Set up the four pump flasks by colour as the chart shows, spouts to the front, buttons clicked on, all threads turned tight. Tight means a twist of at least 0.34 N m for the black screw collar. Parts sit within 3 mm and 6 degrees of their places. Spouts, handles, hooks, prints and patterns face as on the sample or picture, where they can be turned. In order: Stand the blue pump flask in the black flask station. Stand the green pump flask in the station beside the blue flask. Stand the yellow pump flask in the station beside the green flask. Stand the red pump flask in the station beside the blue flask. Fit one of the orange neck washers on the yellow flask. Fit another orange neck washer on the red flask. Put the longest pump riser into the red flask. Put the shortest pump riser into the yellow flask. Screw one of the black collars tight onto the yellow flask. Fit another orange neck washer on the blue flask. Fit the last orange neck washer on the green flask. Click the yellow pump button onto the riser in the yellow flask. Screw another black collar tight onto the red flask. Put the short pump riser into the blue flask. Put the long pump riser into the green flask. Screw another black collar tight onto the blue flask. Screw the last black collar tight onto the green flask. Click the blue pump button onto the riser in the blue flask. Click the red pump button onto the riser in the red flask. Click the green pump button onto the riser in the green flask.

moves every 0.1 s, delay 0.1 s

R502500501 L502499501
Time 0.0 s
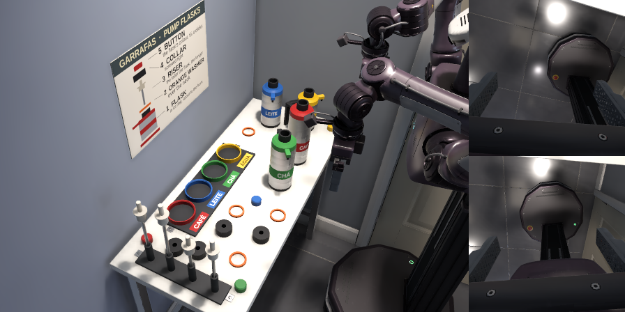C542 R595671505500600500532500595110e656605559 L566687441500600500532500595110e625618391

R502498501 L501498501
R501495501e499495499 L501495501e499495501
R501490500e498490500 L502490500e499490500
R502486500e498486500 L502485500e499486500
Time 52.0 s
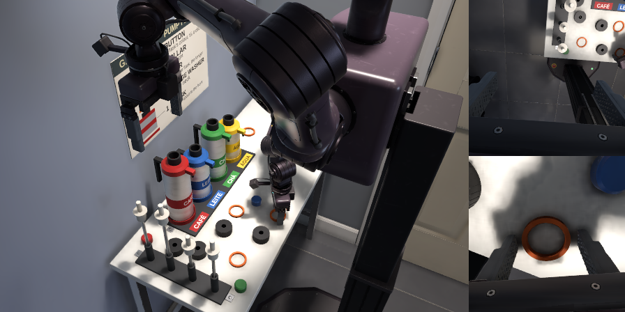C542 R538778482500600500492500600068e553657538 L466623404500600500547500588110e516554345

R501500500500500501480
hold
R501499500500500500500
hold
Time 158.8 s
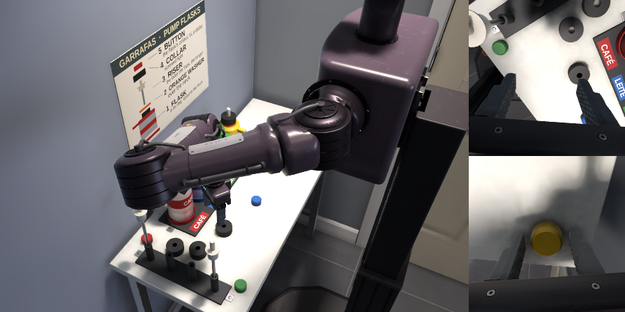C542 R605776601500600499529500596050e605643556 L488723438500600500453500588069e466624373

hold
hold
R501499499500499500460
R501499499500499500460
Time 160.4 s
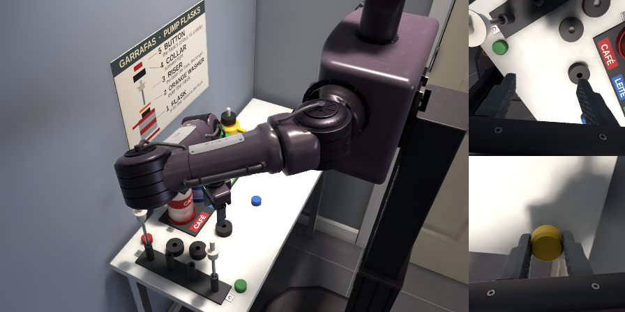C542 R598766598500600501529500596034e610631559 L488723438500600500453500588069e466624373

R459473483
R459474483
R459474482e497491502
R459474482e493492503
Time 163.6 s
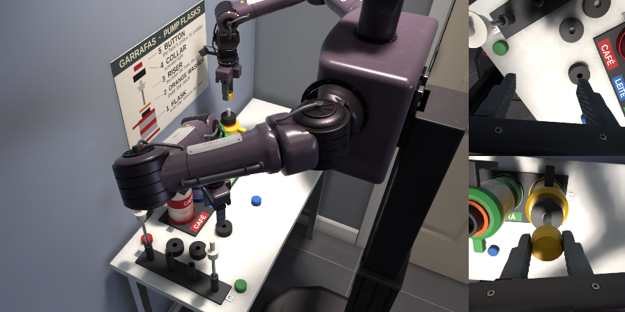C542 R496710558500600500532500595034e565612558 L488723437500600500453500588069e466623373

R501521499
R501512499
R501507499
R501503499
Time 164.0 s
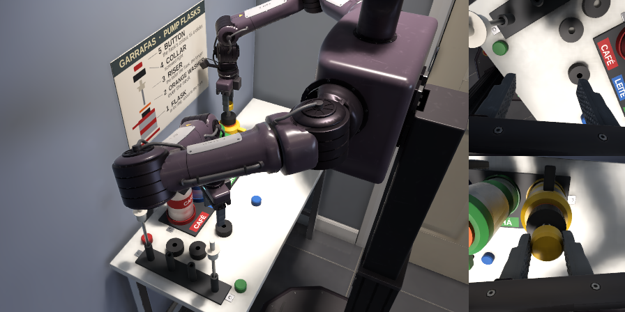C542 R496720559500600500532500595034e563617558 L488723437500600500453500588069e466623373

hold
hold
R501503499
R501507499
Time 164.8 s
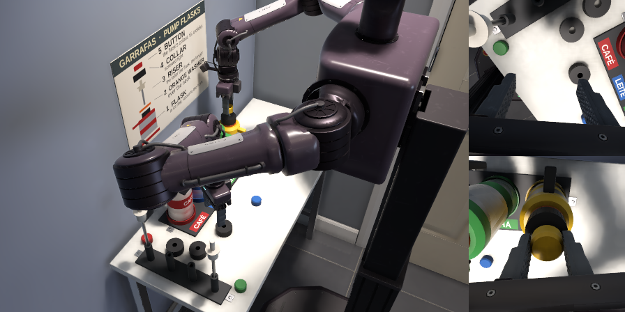C542 R496723559500600500532500595034e562619557 L488723437500600500453500588069e466623374

Re494506497
hold
hold
hold
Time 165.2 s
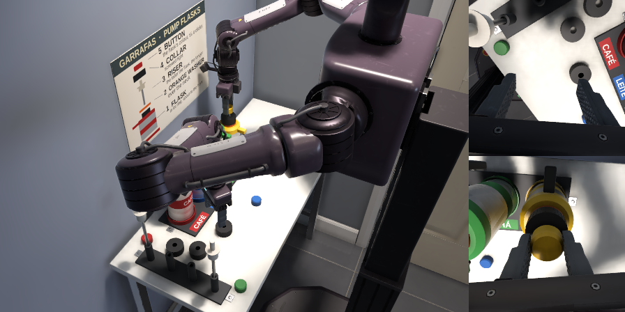C542 R496723558500600500532500595034e560619556 L488723437500600500453500588069e466624374

R502513499
R502508499
R503503499
R503498499
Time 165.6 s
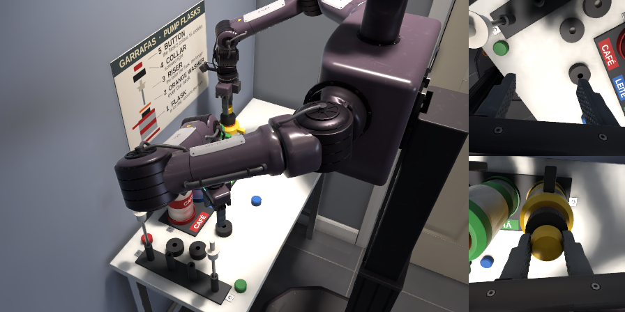C542 R495723558500600500532500595034e560619556 L488723437500600500453500588069e466624374

hold
hold
R502497498
hold
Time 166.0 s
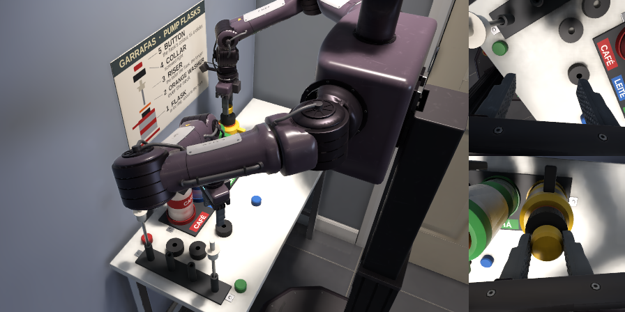C542 R496723558500600500532500595034e562618557 L487723437500600500453500588069e466624373

hold
hold
R501496498
R501498498
R501500498501500500516
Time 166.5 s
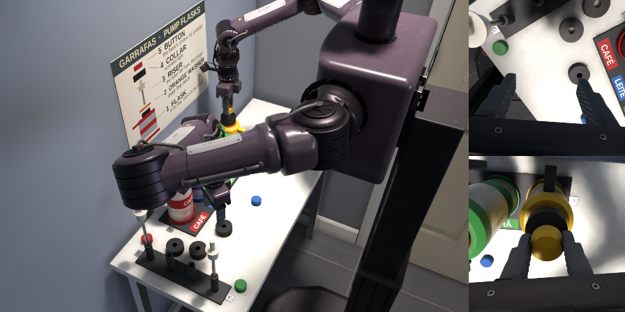C542 R496723558500600500532500595034e562618557 L488723437500600500453500588069e466623373

hold
R501500499500500500500
hold
hold
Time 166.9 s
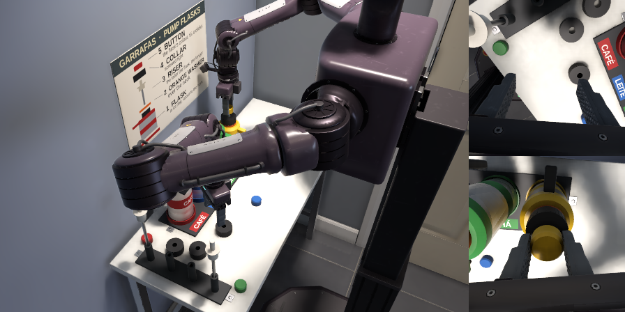C542 R496723558500600500532500595034e562619557 L488723437500600500453500588069e466623373

hold
hold
hold
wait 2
R502499498
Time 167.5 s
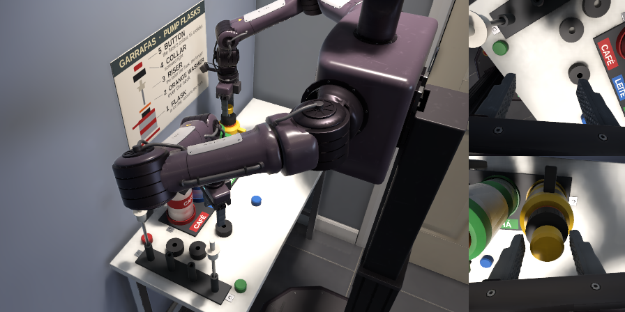C542 R496723558500600500532500595050e562619557 L488723437500600500453500588069e466624373

hold
hold
hold
R501490500 L498507500
R501481499500500501500 L495516502
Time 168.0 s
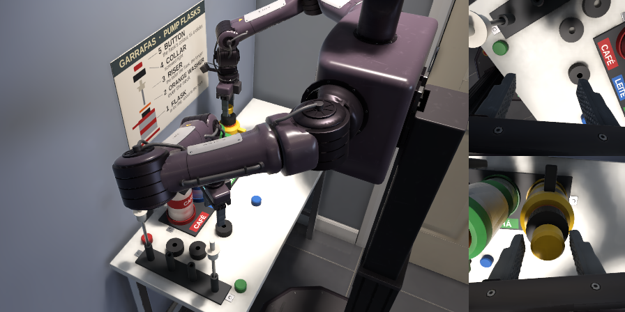C542 R496723558500600500532500595050e562619557 L488723437500600500453500588069e466623373

R502481495502499504500 L491526504
R504485490504499507500 L488534505
R507488482505499510500 L487540505
R510491472506498513500e528495508 L486541505
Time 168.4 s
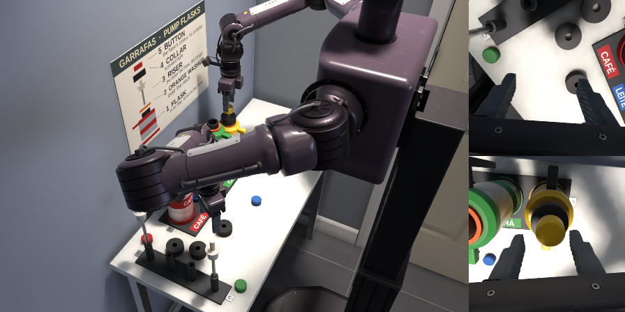C542 R497716556494600503531499595050e568615560 L484734439500600500453500588069e466629377

R512496465507498515500 L487541506
R512500462506497516500 L487541506
R511505464506497516500 L487541506
R508508469505497517500 L488537506
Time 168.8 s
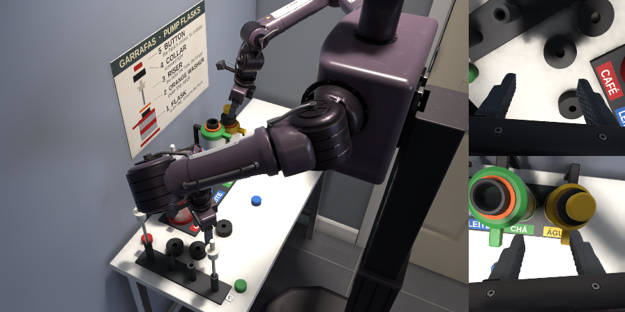C542 R501714542473595512528496596050e582615563 L477753442500600500453500588069e468638383

R506512473505497518500 L491529504
R505513476504497518500 L494519502
R504513479504497517500 L498508501
R504513482504497516500e511520497
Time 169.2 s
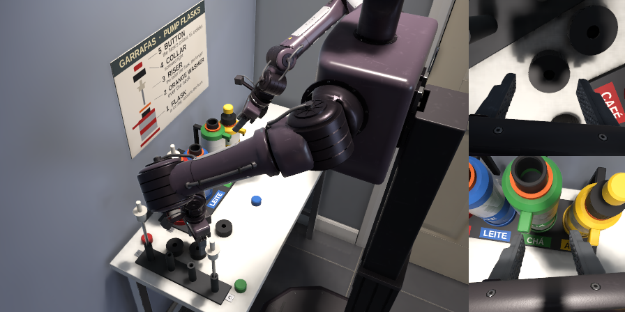C542 R504719530448584517526496597050e592622563 L473766444500600500453500588069e470645390

R503513483503497515500e504526495 L500499499
R502514483503497516500e497530494
R501516481503497517500e492537491 L500500499
R502519479503496517500e491545485
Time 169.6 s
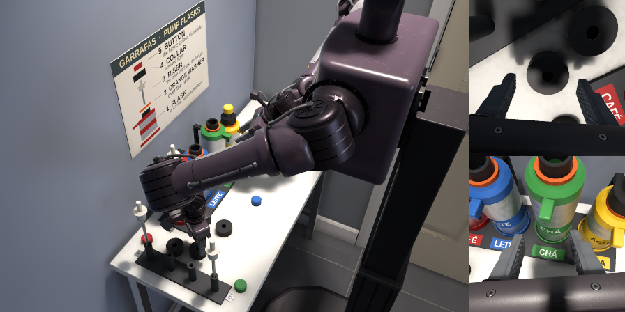C542 R505725522430569518523498597050e594632561 L473766445500600500453500588069e470645390

R502518479502496516500e494544482
R502513482502497513500e498536483
R501508488501498509500e500523488
Re500511494
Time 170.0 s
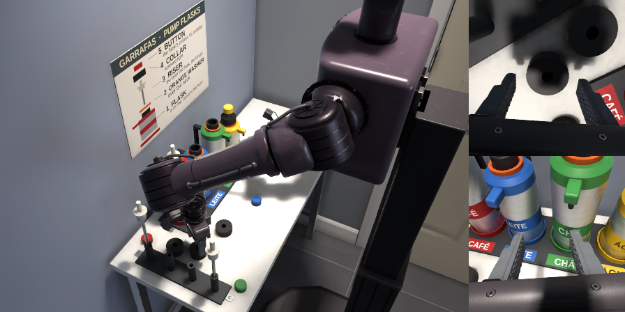C542 R506732515417553516519500598050e592649555 L473767445500600500453500588069e470645390

hold
hold
hold
hold
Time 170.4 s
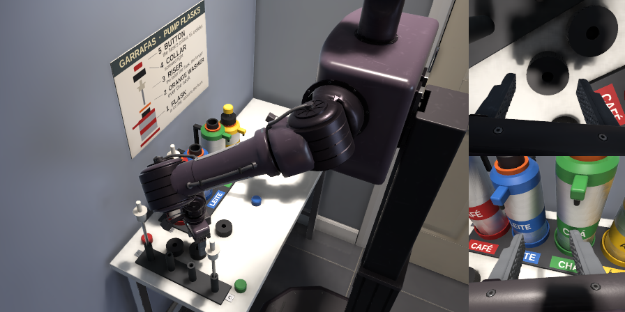C542 R506733513414549516518500598050e593652553 L473767445500600500453500588069e470645390

hold
L500499498
hold
hold
hold
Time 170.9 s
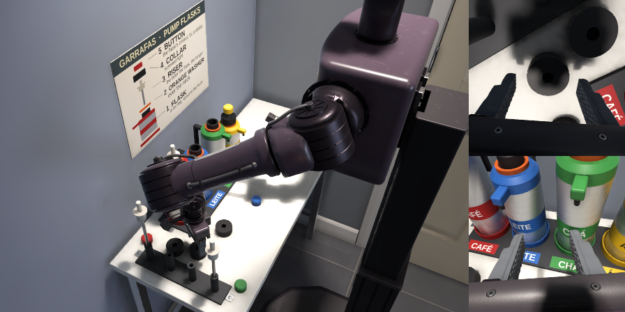C542 R506733513414549516518500598050e593652553 L473767444500600500453500588069e470645390

L500505499
R500500499 L500511499
L500514500
L501514501
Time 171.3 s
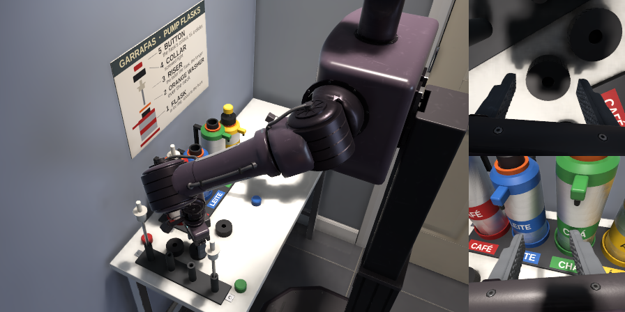C542 R506733513414549516518500598050e593652553 L472770444500600500453500588069e471646391

L501512500
L501509500
L501505499
hold
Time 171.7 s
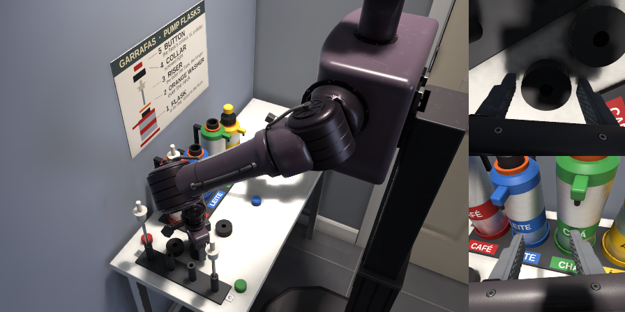C542 R506733513414549516518500598050e592652553 L473775445500600500453500588069e473650393

hold
L500499499500500500460
L500499499500500500460
L501499499500500500460
L501499499
hold
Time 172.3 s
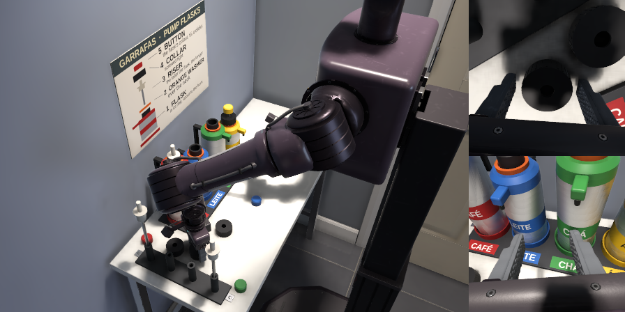C542 R506733513414549516518500598050e592652553 L473775445500600500453500588063e473650393

L500499499500500500460
L500498499500500500490
L501490499500500500490
L501481499500499500490
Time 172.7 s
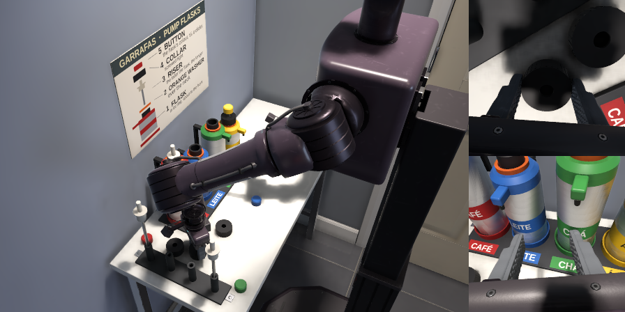C542 R506733513414549516518500598050e592652553 L472775445500600500453500588054e473650393

L500474500500496500500
L500469502500493500500
L500464503500489500500
L499460503500485500500
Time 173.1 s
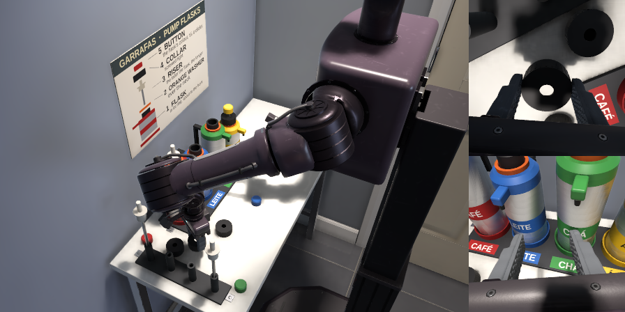C542 R506733513414549516518500598050e592652553 L472762445500600500446500584054e470644389

L499457505500483500500
R500499498 L498456507500483500500
R496496493501501500500 L497456509500483500500
R491493486500503500500 L496456510499482500500
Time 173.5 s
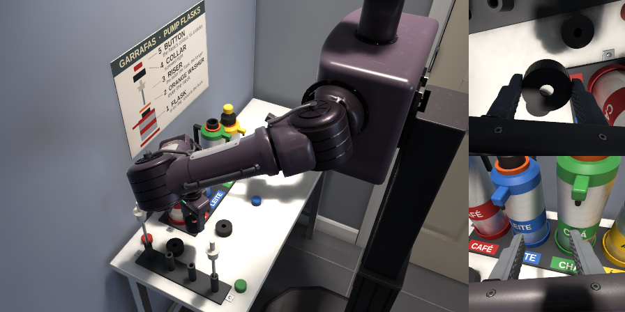C542 R505733513414549516518500598050e592652553 L471743448500600500426500568054e467637384

R485490476500504500500 L496455512499482500500
R479486468500505500500 L495455514500483500500e495481508
R477484464500506500500 L494455515500483500500e494472512
R476484464501506500500 L494455516500483500500e494461518
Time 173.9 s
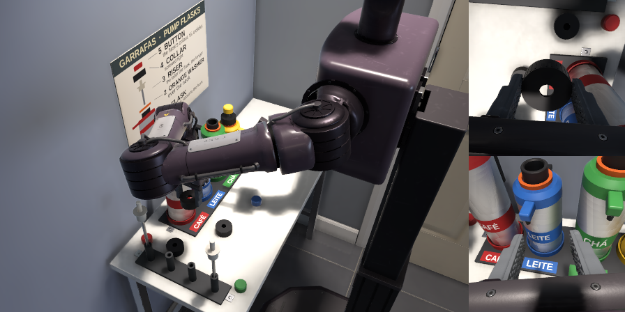C542 R497728502415549521525500597050e586658549 L469723454500600500411500546054e465629385

R476484464501507500500 L493455518500483500500e496458520
R476484463500507501500e477530459 L492456521500483500500e500458522
R475484464500507501500e489534451 L492459522500482500500e503458524
R476485465500508500500e494534444 L491461523500482500500e506459525
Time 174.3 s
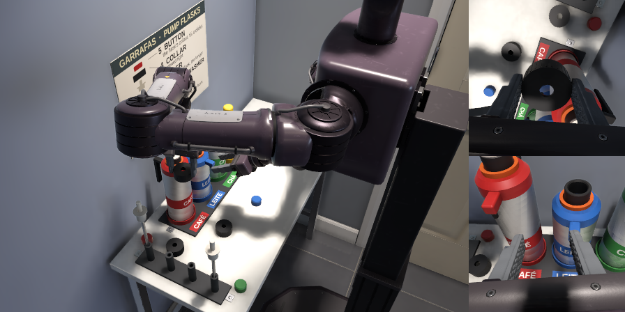C542 R486722486418548530534500594050e574671534 L465704463500600500402500521054e464611392

R477486470500508500500e494527444 L491468523500483500500e508466525
R478490477500506500500e494518451 L490476524500483500500e508480525
R478499490500504500500e498510468 L489488526500483500500e506496527
R478507502e501505484 L489499527500484500500e506506528
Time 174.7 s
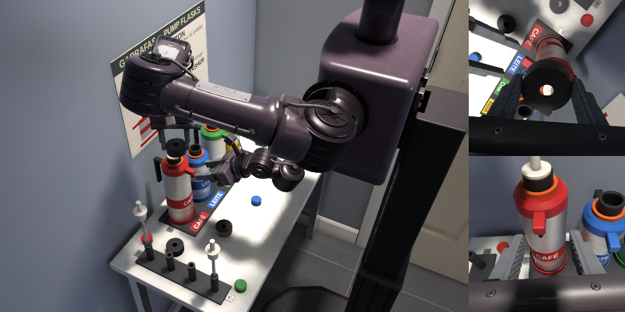C542 R475717474422549538544500590050e572683510 L460692473500600500400500494054e467597403

R481510508e504503493 L491504523500487500500
R487509508e502501497 L494504517500492501500
R494504504 L499501508501496501500
hold
